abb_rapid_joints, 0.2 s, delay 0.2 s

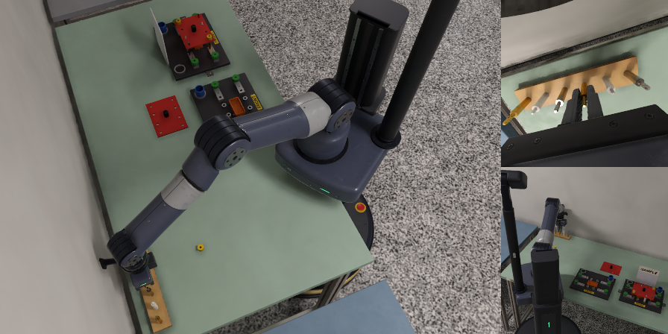R joints 18 72 45 0 63 15, 655 -195 875, 1 0 -100, -54 -84 0, 11. Torso joints 584. Base. Camera 800 259 2134, -41 -28 -87, -56 83 -1
MoveAbsJ [18.2,72.3,44.7,0.2,62.6,14.6], vmax, fine, tool0;
g_MoveTo 10.9;
Set_torso [584.5];
Set_base [0.0,0.0,0.0];

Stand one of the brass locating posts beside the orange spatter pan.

MoveAbsJ [18.6,66.3,47.1,0.2,66.2,14.2], vmax, fine, tool0;
g_MoveTo 7.2;
Set_base [0.1,0.0,0.0];
